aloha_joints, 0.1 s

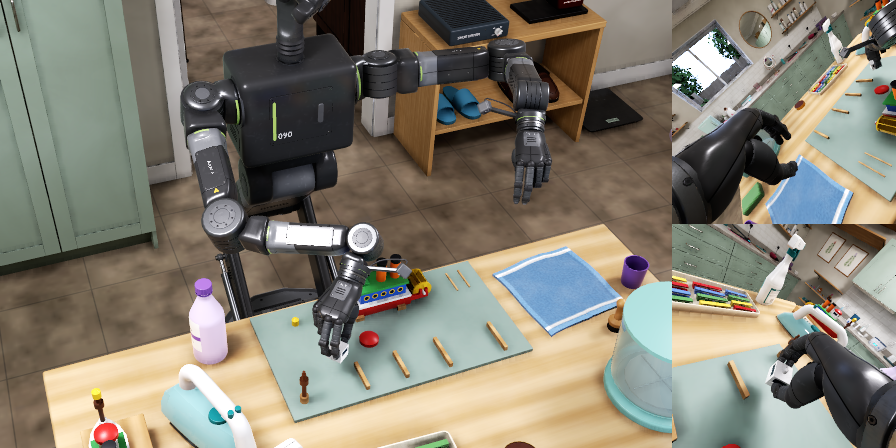R joints 73 9 -71 70 12 -106 99, 635 -119 75, 23 -17 -96, 58 -77 28, 28, tips 15 26 124, 24 68 125, 6 69 124, -10 40 58, -21 40 53. L joints 100 83 -82 107 97 -47 -1, 502 354 243, 31 -16 -94, -84 41 -34, 34, tips 15 -22 125, 24 -71 125, 6 -72 125, -10 -41 66, -22 -39 60. Torso joints 279. Base. Camera 1788 -595 1429, -71 29 -64, 37 93 1
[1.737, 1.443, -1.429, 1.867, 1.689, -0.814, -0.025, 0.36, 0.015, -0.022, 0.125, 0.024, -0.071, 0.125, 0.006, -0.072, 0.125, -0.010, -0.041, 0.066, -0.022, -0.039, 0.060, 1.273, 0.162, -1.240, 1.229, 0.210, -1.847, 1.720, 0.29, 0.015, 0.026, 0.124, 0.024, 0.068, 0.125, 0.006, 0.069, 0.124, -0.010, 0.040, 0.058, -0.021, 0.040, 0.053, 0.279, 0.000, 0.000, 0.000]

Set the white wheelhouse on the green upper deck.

[1.738, 1.442, -1.429, 1.866, 1.689, -0.814, -0.026, 0.36, 0.015, -0.022, 0.125, 0.024, -0.072, 0.125, 0.006, -0.072, 0.125, -0.010, -0.041, 0.065, -0.022, -0.039, 0.060, 1.252, 0.231, -1.240, 1.462, 0.236, -1.867, 1.656, 0.14, 0.016, 0.045, 0.118, 0.023, 0.058, 0.122, 0.006, 0.059, 0.121, -0.010, 0.041, 0.057, -0.021, 0.040, 0.052, 0.279, 0.000, 0.000, 0.000]
